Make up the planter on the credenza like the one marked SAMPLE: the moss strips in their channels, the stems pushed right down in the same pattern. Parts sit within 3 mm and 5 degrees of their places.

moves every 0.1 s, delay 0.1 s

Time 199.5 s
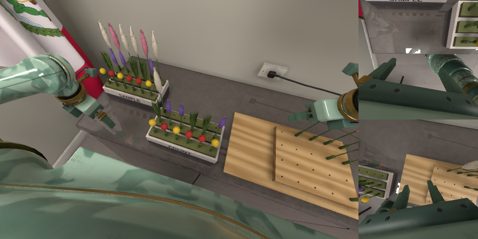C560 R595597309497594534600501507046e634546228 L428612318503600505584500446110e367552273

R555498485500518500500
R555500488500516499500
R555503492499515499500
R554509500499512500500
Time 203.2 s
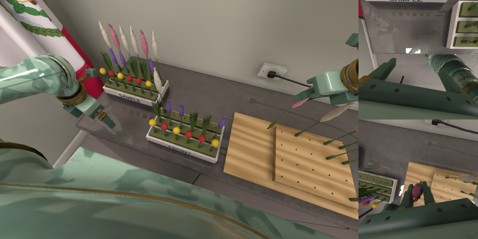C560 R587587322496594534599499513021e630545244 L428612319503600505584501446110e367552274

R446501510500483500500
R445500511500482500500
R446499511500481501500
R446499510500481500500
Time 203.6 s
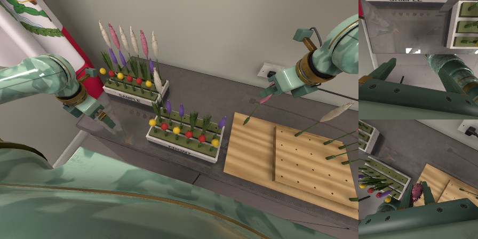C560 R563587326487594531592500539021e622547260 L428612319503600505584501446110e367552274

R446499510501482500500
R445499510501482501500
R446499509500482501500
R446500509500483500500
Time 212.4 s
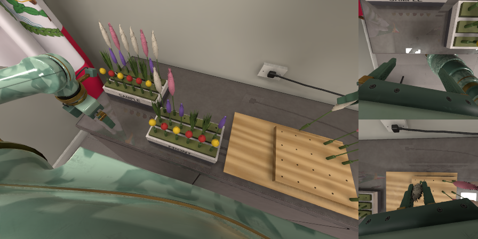C560 R626591322503594534600500492021e633545231 L428612318503600505584501446110e367552273

R448488507500482500500
R446492507500483500500
R446496506500483501500e493499524
R445499506500483501500
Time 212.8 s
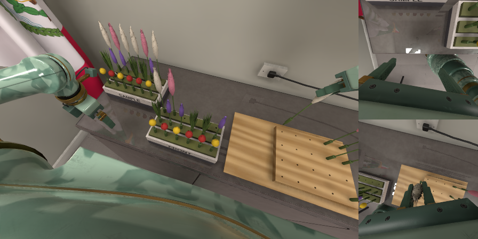C560 R604585325494594534598499518021e631545239 L428612318503600505584501446110e367552273

R446501506500485500500
R446502507500486500500
R447502507500486500500
R446502506500487500500
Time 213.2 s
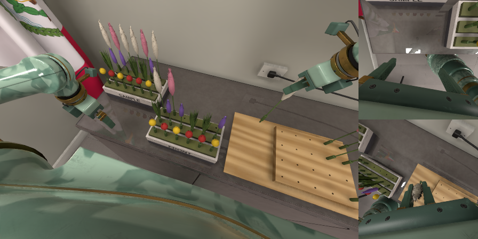C560 R580585328486594532591500540021e627546251 L428611318503600505584501446110e367552273

R446501505500488500500
R447501506500488501500
R447501506500488501500
R446501505500487500500
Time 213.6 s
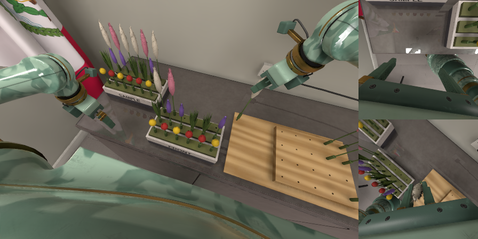C560 R556586330480594528582500558021e618547265 L428612318503600505584501446110e367552273

R446502504500487500500
R446502504500487500500
R447502505501486501500
R447502504501485501500
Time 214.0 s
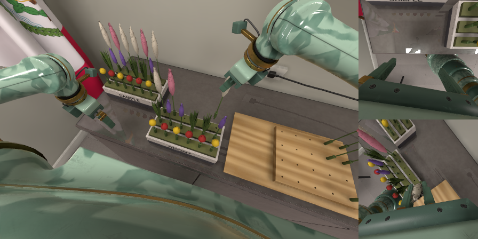C560 R529587333475594522567500575021e600548282 L428612318503600505584501446110e367552273

R449502504500487500500e460507521
R453502504500489500500
R464502502501492501500
R478502501501496501500
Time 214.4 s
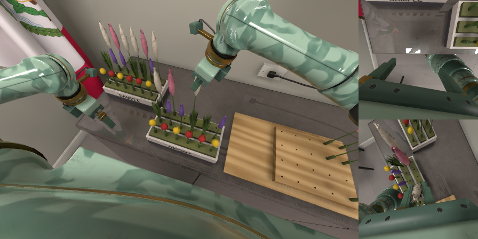C560 R509588334471594517553500585021e586550289 L428612318503600505584501446110e368552273

R491501501
R498500500500500500500
hold
hold
R500500500
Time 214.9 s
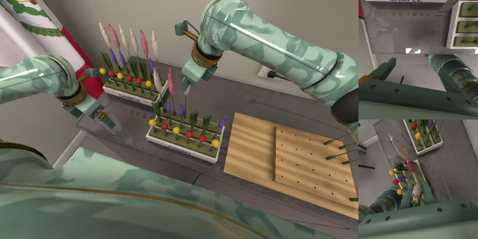C560 R503589335470594517550500587021e582551290 L428612318503600505584501446110e367552273

R500502500
R500504499
R501505499
R501505500
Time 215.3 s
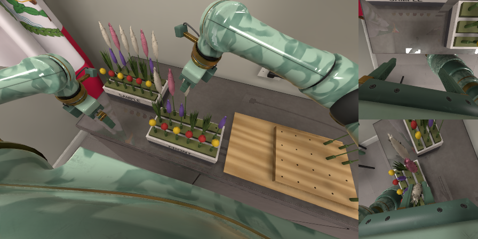C560 R503590335470594517550500587021e582551290 L428612318503600505584501446110e367552273

R500505500
R500505500
R500505500
R501505499
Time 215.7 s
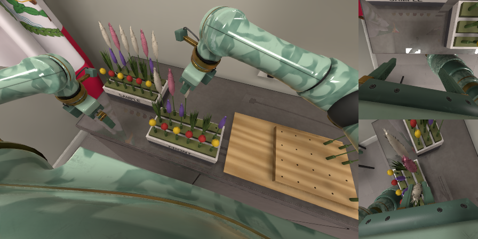C560 R503593335470594517550500587021e582553290 L428612318503600505584501446110e367552273

R501504499
R500504500
R500505500
R500505500
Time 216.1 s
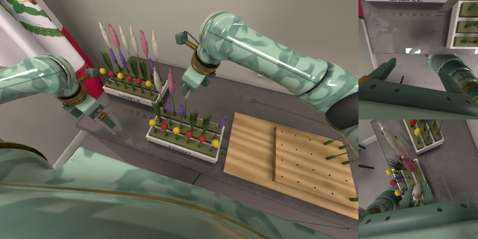C560 R503595335470594517550500587021e582554289 L428612318503600505584501446110e367552273

R500505500
R500504499
R500500499
hold
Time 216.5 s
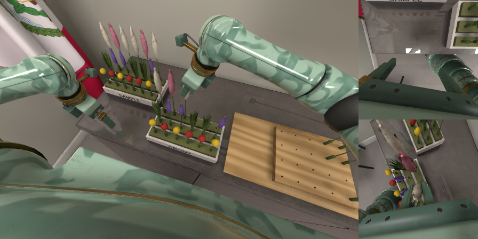C560 R503596335470594517550500587021e582555289 L428612319503600505584501446110e367552274

hold
hold
hold
hold
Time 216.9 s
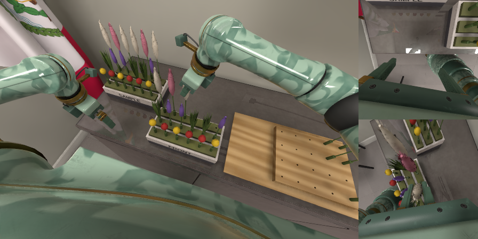C560 R503596335470594517550500587021e582555289 L428612318503600505584501446110e367552273

R500500500500500500525
hold
hold
hold
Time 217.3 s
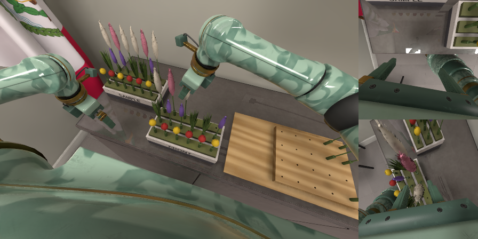C560 R503596335470594517550500587046e582555289 L428612318503600505584501446110e367552273

R504499497
R512499494
R524500489500502500500
R537502483500505500500
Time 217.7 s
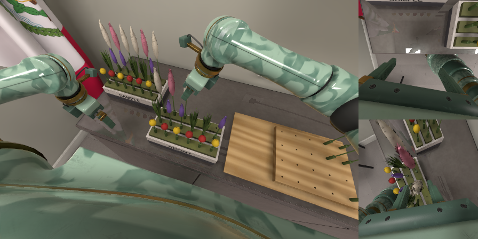C560 R507596333470594517550500587046e584555288 L428612318503600505584500446110e368552273

R546503480500509500500
R550502480499513500500
R552502481499515500500
R552503481500517500500
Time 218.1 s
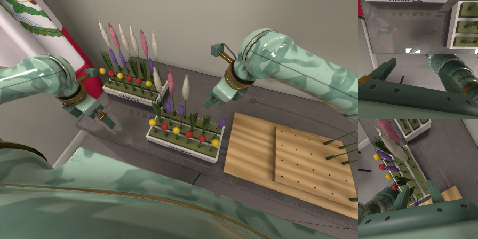C560 R527597325473594522563500578046e602555279 L428612318503600505584500446110e367552273

R552504481500517500500e536500462
R552504480499517500500e533500460
R552503480499516500500
R551503479500515499500
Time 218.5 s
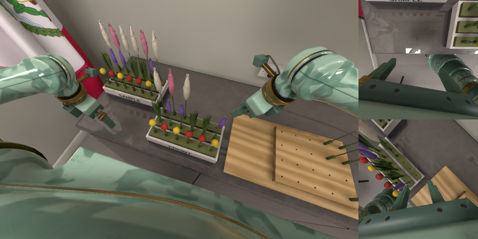C560 R550598317479594528581501559046e618555262 L428612318503600505584500446110e367552273

R551502479500513499500
R551502478499512500500
R551503478499512500500
R550502478500512500500
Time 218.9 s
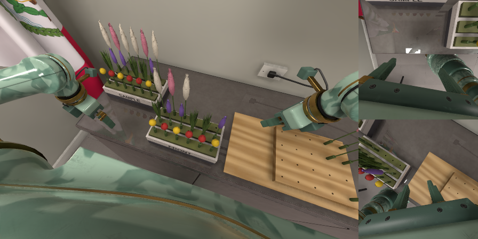C560 R573599307485594531591500542046e630552241 L428612318503600505584500446110e367552273

R550501478500512500500
R550502477499512499500
R550501478500512499500
R551501479500512500500
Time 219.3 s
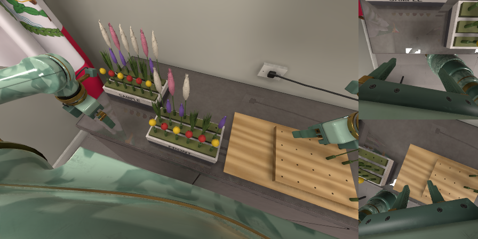C560 R595600298491594533597500525046e634545219 L428612318503600505584500446110e367552273

R551501479500512500500
R551501479500512500500
R551501480500512500500
R551502481500511500500
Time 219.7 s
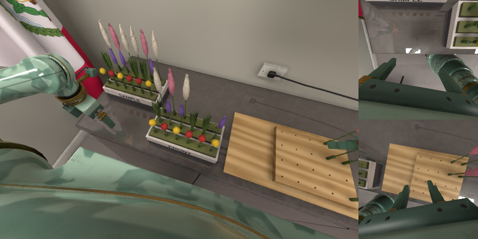C560 R618601288497594535600500506046e633537201 L428612318503600505584501446110e367552273

R551503481500510500500
R551503482500509500500
R551504484500508499500
R552506486499506499500
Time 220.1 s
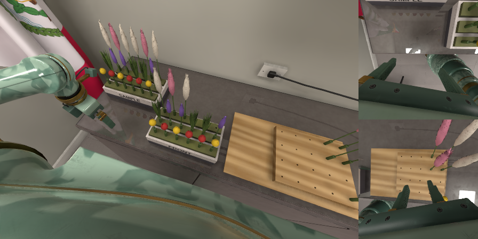C560 R641602281502594535600501492046e631532193 L428612318503600505584501446110e367552273

R552507491499505500500
R548508500500504500500
R541510511
R531511522500502499500
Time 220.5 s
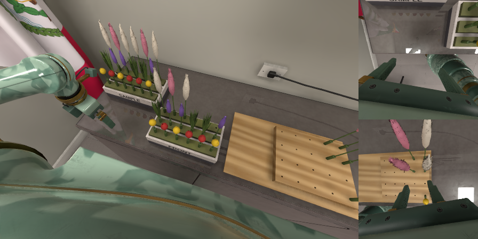C560 R663606278504594534599501485046e632533195 L428612318503600505584501446110e367552273

R519510527
R509507524
R502504517
hold
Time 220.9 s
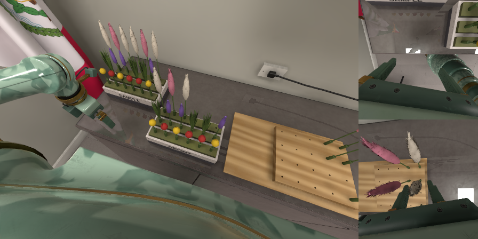C560 R670610288505594534599500483046e634541206 L428612318503600505584501446110e367552273

hold
hold
hold
R500500501500500500470
hold
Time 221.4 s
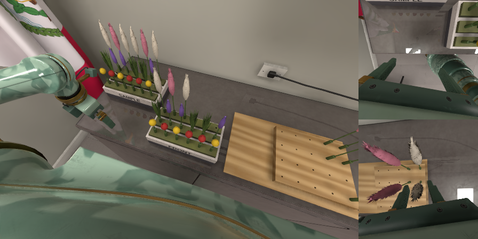C560 R670610289506594534599500483046e634542208 L428612318503600505584501446110e367552273

hold
hold
R499495499
R499486499
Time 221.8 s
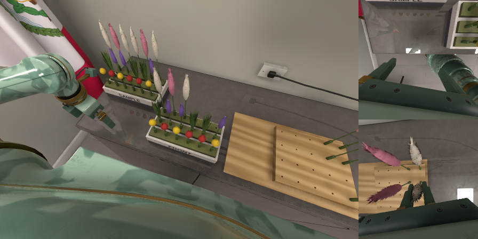C560 R670610289506594534599500483021e634542208 L428612318503600505584501446110e367552273

R499474499
R497463499500499500500
R489460498500496500500
R476463496500492500500
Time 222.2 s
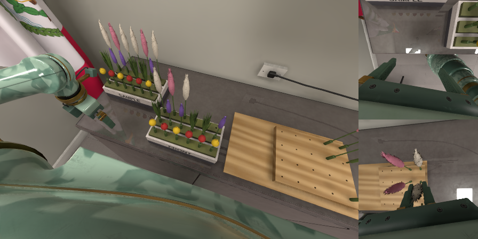C560 R669599289506594534599500484021e634540206 L428612318503600505584501446110e367552273

R463471496500489501500
R453479497500487501500
R446486501500486500500
R443491506499487500500
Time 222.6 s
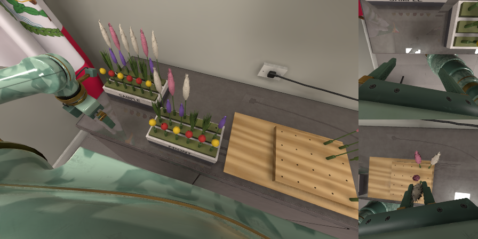C560 R655586288501594535600500499021e633535200 L428612318503600505584501446110e367552273

R443495510499488501500
R444498513500489501500
R444499515500490501500
R444500518500491501500e505509524
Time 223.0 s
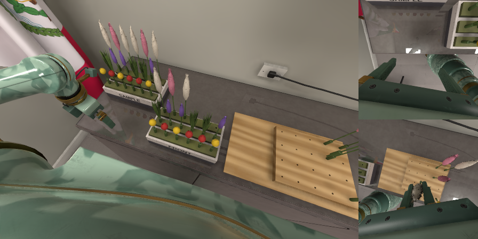C560 R627583293494594534598499519021e634536203 L428612318503600505584501446110e367552273

R446501519500491501500e504509531
R447501520500491500500e503509536
R447502520500491500500e501511540
R447501520500490501500e499510542
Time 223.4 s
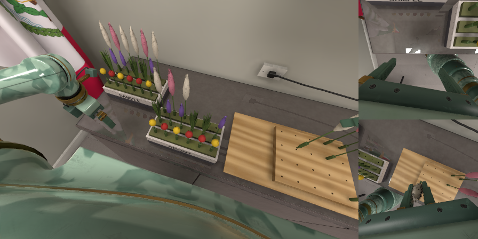C560 R606584300490594533595500530021e635539214 L428612319503600505584501446110e367552274

R447501520500489501500
R447501519500489500500
R447501519501488500500
R447502519501487500500
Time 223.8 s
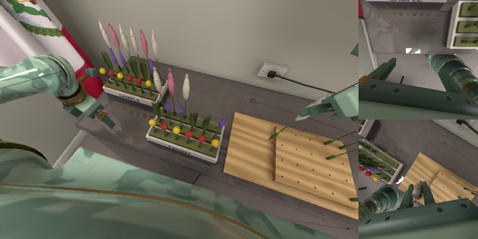C560 R583584309485594530589500545021e633544234 L428612318503600505584501446110e367552273

R448502519500487501500
R447502518500486501500
R447502517500484500500
R446503517500483500500
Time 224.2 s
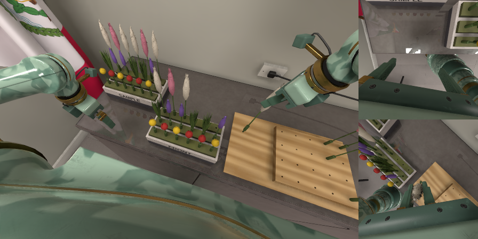C560 R559585317479594526578500562021e624547255 L428612318503600505584501446110e367552273

R446504517501483500500
R446504516501484501500
R448504515500486501500
R450503515501489500500
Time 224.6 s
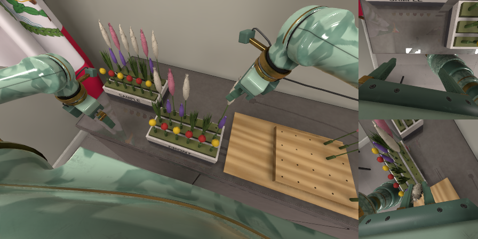C560 R535587324473594520560500580021e609549274 L428612318503600505584501446110e367552273

R457502514501492500500e463506524
R470501510
R483500506500499501500
R494500503
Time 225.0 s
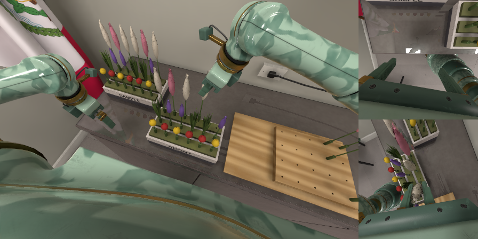C560 R517588330471594516550500587021e594551285 L428612318503600505584501446110e368552273

hold
hold
hold
hold
R500502500
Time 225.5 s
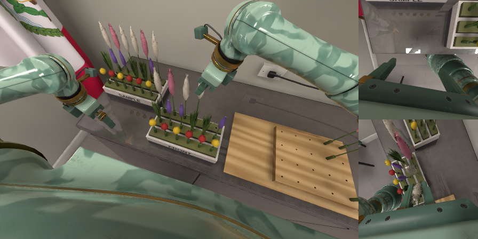C560 R515589331470594517549500587021e592551286 L428612318503600505584501446110e367552273

R500504501
R500505500
R500505500
R500505500
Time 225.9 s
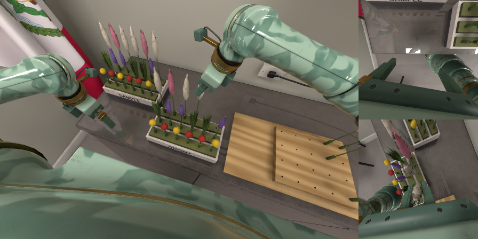C560 R515590331470594516549501587021e592552285 L428612318503600505584501446110e367552273

R500505499
R500505499
R500505500
R500505500
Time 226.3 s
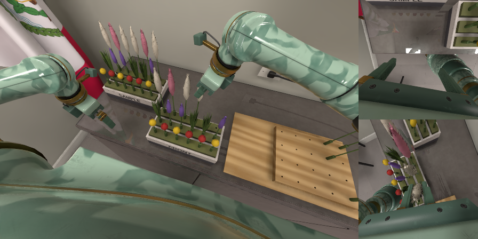C560 R515593331470594516549501587021e592554285 L428612318503600505584501446110e367552273

R500505499
R501505499
R501504500
R500504500
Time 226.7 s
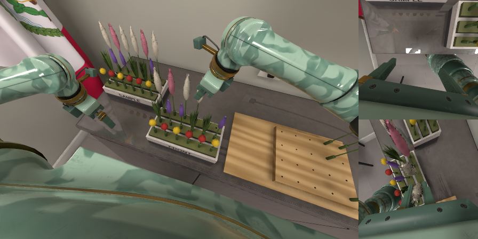C560 R515595331470594516549500587021e592555285 L428612318503600505584501446110e367552273

R500504500
hold
R500500500
hold
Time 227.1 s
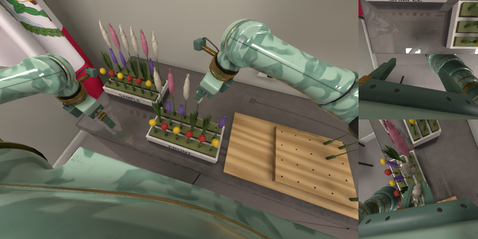C560 R515596331470594517549500587021e592556285 L428612319503600505584501446110e367552274

hold
hold
hold
hold
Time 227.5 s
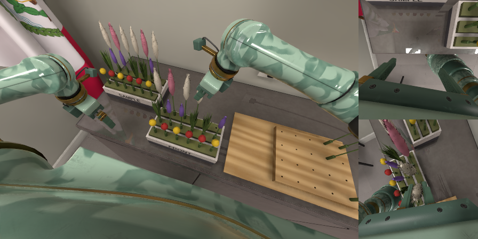C560 R515596331470594516549501587021e592556285 L428612318503600505584501446110e367552273

hold
hold
R500500499501500500525
hold
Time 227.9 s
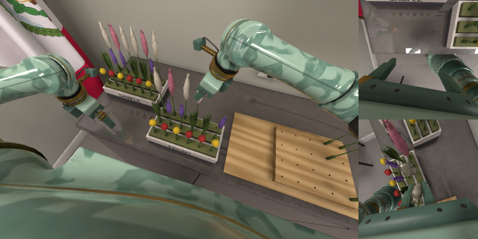C560 R515596331470594517549500587021e592556285 L428612318503600505584501446110e367552273

R500500500500500500500
R500499500
R505499498
R512498494
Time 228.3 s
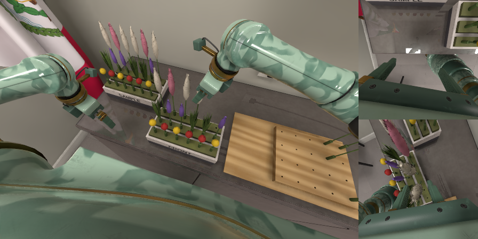C560 R515596331470594517549500587046e592556284 L428612318503600505584501446110e367552273

R524498488500501500500
R537498483500503500500
R545498480500506500500
R547498479500509500500
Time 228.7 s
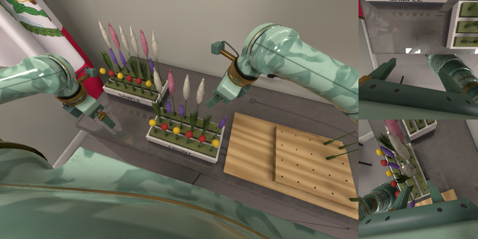C560 R528595325471594518552500585046e602555278 L428612318503600505584500446110e367552273

R549499479499512500500
R549499480499515500500
R549499480499517500500
R550500479500518500500
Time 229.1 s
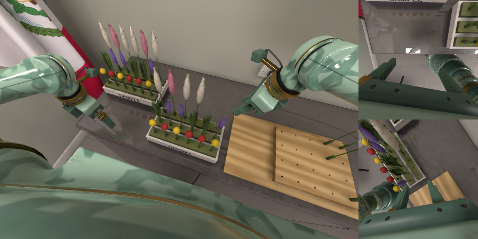C560 R549595317474594524568500573046e618553263 L428612318503600505584500446110e367552273

R550500478500517500500
R549499477499517500500
R549499476499517499500
R548500476500516499500
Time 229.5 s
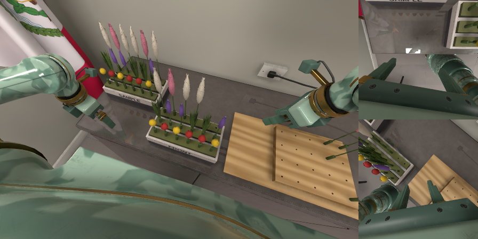C560 R571594307481594529585500553046e630550242 L428612318503600505584500446110e367552273

R548501476500515500500
R547502476499515500500
R547503476499515500500
R548504476500515500500
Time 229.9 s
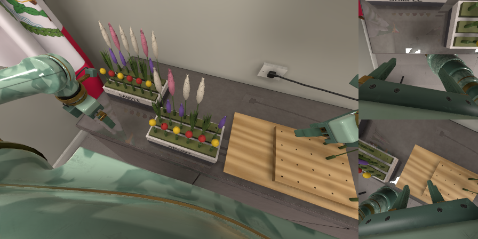C560 R592595297489594533595500531046e635544219 L428612318503600505584500446110e367552273

R548506477500514500500
R549507479500514500500
R550508481500515500500
R550509484500515500500
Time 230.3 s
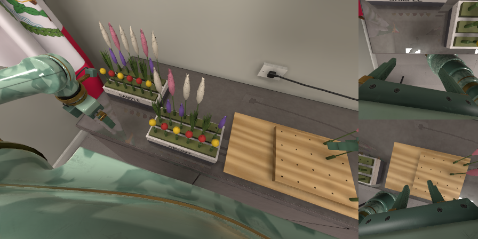C560 R614598287496594534600501509046e633536200 L428612318503600505584501446110e367552273

R550510488500515499500
R551511491500516499500
R551511497500516500500
R551512504500516500500
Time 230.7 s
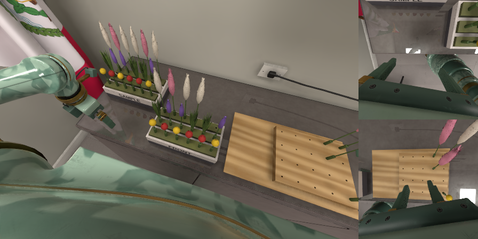C560 R636603282505594534599500486046e631533193 L428612318503600505584501446110e367552273

R544513514500513500500
R534513524500509500500
R522511526500506499500
R512507522
